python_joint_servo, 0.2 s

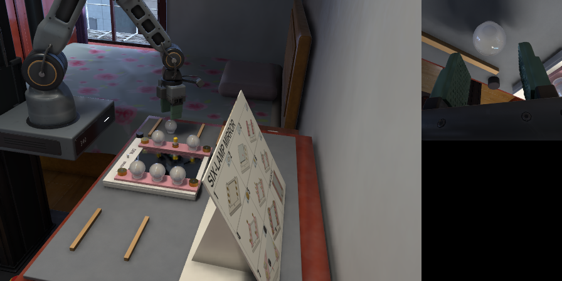R joints -23 21 122 0 37 158, 405 144 88, -1 -1 -100, 70 -71 0, 54. Torso joints 440. Base. Camera 716 -966 599, -13 87 -47, 98 18 6
arm.servo_j([-0.396, 0.363, 2.138, -0.006, 0.650, 2.763])
arm.gripper.move(0.054)
torso.move(0.440)
base.move(0.000, 0.000, 0.000)

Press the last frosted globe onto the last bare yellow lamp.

arm.servo_j([-0.401, 0.370, 2.141, -0.008, 0.640, 2.763])
